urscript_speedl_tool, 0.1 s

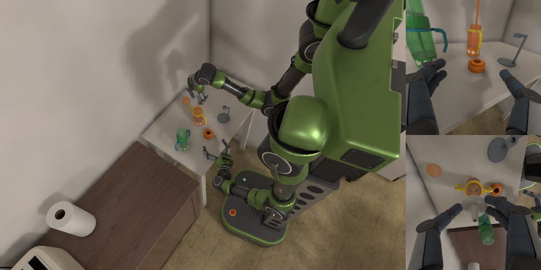R -52 1022 823, 1 100 0, 79 -1 -61, 40, tips 0 -29 145, 12 28 147, -12 29 147. L 38 1189 626, -42 12 90, 90 0 43, 98, tips 0 58 145, 12 -57 147, -12 -57 146. Camera 2048, -2 86 50, 100 2 0

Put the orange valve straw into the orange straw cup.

speedl(in_tool([-0.005, -0.003, 0.170, 0.00, 0.00, 0.00]), a=5) # right
rq_move(203) # right
set_thumb([0.000, 0.000, 0.000]) # right
set_index([0.000, 0.000, 0.000]) # right
set_middle([0.000, 0.000, 0.000]) # right
speedl(in_tool([0.000, 0.000, 0.000, 0.00, 0.00, 0.00]), a=5) # left
rq_move(55) # left
set_thumb([0.000, 0.000, 0.000]) # left
set_index([0.000, 0.000, 0.000]) # left
set_middle([0.000, 0.000, 0.000]) # left
